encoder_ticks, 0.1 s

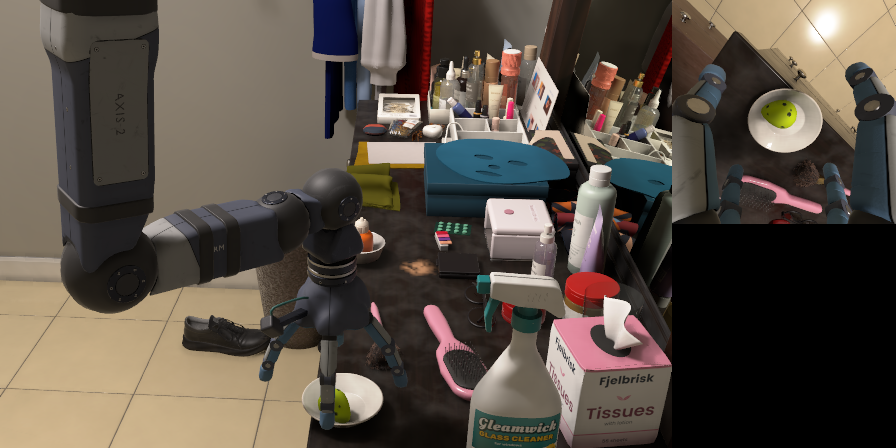R joints 7 -14 111 0 -98 -50, 218 -28 73, 0 0 -100, 73 68 0, 150, tips 0 -84 148, 86 0 147, 0 85 147, -87 0 146. Torso joints 673. Base. Camera -356 -655 720, 61 66 -45, 73 -68 0
2131,1889,3316,2046,938,1478,150,0,-84,148,86,0,147,0,85,147,-87,0,146,673,0,0,2048

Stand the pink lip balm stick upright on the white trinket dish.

2131,1889,3316,2046,938,1478,150,0,-88,147,86,0,146,0,86,147,-86,0,147,673,0,0,2048
